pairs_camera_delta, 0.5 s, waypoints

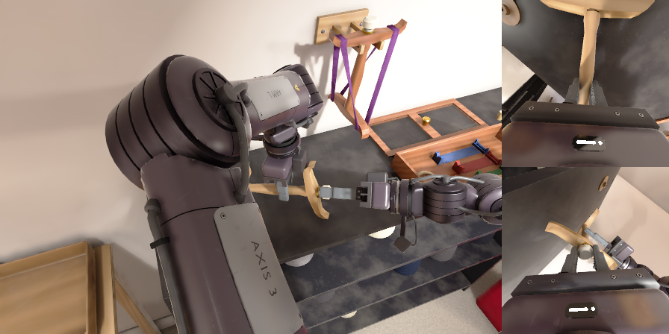R 159 53 685, -89 -3 46, -46 -11 -88, 28. L 77 51 728, 14 72 68, 35 -68 65, 22. Base. Camera 1661, -2 -67 -74

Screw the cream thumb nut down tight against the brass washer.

R: position x=-1 y=+0 z=+0 rotation rx=-36.6 ry=-1.0 rz=+19.1 grip=+14 | L: position x=-1 y=-1 z=+0 rotation rx=+0.1 ry=+0.0 rz=+0.0 grip=-22 | base forward=+0 left=+0 turn_left=+0.0
